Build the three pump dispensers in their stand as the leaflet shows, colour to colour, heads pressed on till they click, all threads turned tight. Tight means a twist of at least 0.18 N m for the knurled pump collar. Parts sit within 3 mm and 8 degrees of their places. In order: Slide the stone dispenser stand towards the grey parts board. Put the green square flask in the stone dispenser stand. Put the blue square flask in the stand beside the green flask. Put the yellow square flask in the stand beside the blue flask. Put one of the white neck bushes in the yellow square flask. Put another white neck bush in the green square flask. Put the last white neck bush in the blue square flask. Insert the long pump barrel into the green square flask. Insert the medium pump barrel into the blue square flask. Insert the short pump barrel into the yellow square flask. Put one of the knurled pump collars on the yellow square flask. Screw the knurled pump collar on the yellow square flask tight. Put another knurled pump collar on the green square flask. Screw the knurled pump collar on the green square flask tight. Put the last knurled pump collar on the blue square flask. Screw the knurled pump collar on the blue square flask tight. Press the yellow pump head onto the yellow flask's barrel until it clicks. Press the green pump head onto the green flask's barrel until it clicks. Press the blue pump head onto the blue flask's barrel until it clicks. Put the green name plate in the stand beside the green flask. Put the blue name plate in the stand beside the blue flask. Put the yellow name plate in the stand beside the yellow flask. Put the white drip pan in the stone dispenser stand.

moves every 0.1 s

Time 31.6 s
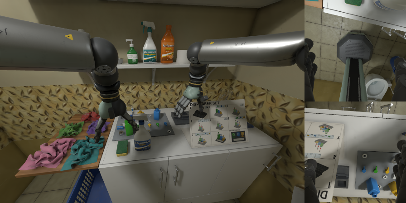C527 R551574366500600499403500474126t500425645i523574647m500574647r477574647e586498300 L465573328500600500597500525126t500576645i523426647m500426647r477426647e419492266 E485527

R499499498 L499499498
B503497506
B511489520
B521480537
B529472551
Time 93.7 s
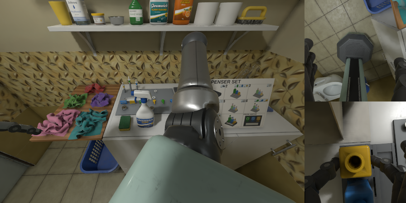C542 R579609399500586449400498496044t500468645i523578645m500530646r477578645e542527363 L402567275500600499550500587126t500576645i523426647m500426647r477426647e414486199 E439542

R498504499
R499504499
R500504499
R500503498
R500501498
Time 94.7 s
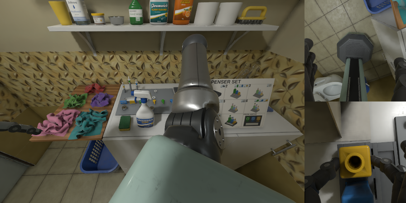C542 R579613399501586449400498496044t500468645i523578645m500530646r477578645e543529363 L402567275500600499550500587126t500576645i523426647m500426647r477426647e414486199 E439542

R500502498
R500503498
R500503498
R500504498
R500504498
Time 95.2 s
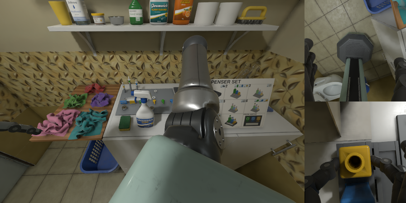C542 R579615399501586449400498496044t500468645i523578645m500530646r477578645e544530363 L402567275500600499550500587126t500576645i523426647m500426647r477426647e414486199 E439542

R500504499
R500504499
R500505498
R500504498
R500502498
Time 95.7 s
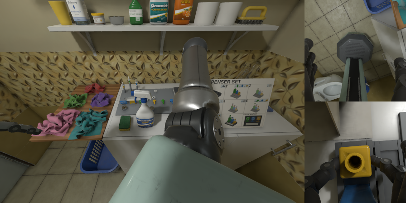C542 R579618399501586449400499496044t500468645i523578645m500530646r477578645e544532363 L402567275500600499550500587126t500576645i523426647m500426647r477426647e414486199 E439542

R500501498
R500501498
R500501498
R500502498
R500499498
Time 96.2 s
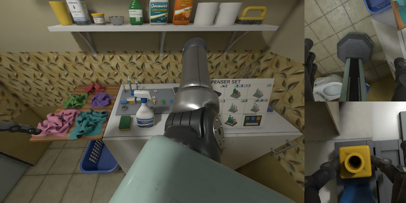C542 R579618399501586449400499496044t500468645i523578645m500530646r477578645e545532364 L402567275500600499550500587126t500576645i523426647m500426647r477426647e414486199 E439542

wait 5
Rt500511498m500483496
Rt500503500m500496500
Rt500499500m500501500
hold
Rt500499500m500501500
hold
Rt500497500m500503500
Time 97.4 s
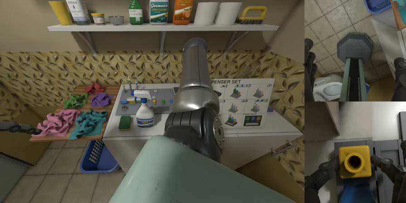C542 R578618399501586449400498496049t500465645i523578645m500532647r477578645e545532364 L402567275500600499550500587126t500576645i523426647m500426647r477426647e414486199 E439542

Rt500493500i500510495m500507500r500510495
Rt500492500i500517491r500514492
Rt500495500i500514492r500514492
Rt500498500i500513491r500513491
Ri500509492r500511491
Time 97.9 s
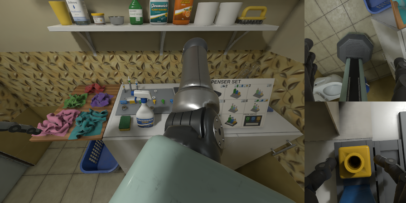C542 R578618399500586449400498496062t500459645i523596634m500538646r477595635e545532363 L402567275500600499550500587126t500576645i523426647m500426647r477426647e414486199 E439542

R501495498i500508494r500509493
R501483498
R503471499500499498500
R510463502498495495500
R515462504497493493500
